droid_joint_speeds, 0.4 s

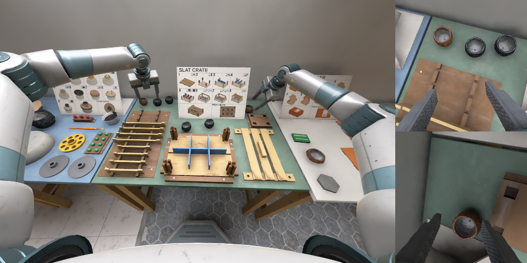R joints 77 43 -75 67 -101 68 -71, 822 -368 75, 37 16 -92, -93 -2 -38, 69. L joints 99 35 -103 84 -103 79 -105, 773 276 150, 32 18 -93, 41 -91 -4, 84. Torso joints 688. Base. Head 0 49. Camera 135 -1 586, 66 0 -75, 0 -100 0

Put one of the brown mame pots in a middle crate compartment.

[-0.03, 0.03, 0.04, 0.10, -0.04, 0.01, 0.75, 0.46, -0.20, -0.16, -0.01, -0.74, -0.16, -0.31, -0.16, 0.35, 0.000, 0.000, 0.000, 0.000, 0.00, 0.00]
